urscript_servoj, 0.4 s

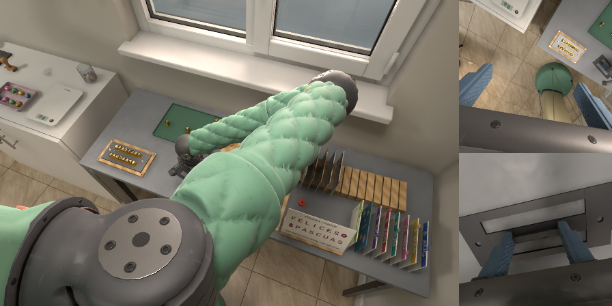R joints 71 35 -124 108 55 -56 -61, 545 -125 777, 0 0 -100, 50 87 -1, 59. L joints 114 69 -100 112 102 -98 43, 678 425 1416, 0 0 -100, 0 -100 0, 110. Torso joints 914. Base. Camera 46 -337 1783, 51 7 -85, 7 -100 -4
servoj([1.2323, 0.6044, -2.1608, 1.8766, 0.9647, -0.9695, -1.0616]) # right
rq_move(117) # right
servoj([1.9948, 1.2032, -1.7519, 1.9570, 1.7871, -1.7093, 0.7555]) # left
rq_move(0) # left
set_torso([0.914])
set_base([0.000, 0.000, 0.0000])

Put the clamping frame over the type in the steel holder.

servoj([1.2433, 0.6052, -2.1663, 1.8865, 0.9683, -0.9696, -1.0562]) # right
rq_move(140) # right
servoj([1.9942, 1.2035, -1.7522, 1.9577, 1.7865, -1.7084, 0.7556]) # left
set_base([0.000, 0.000, -0.0002])
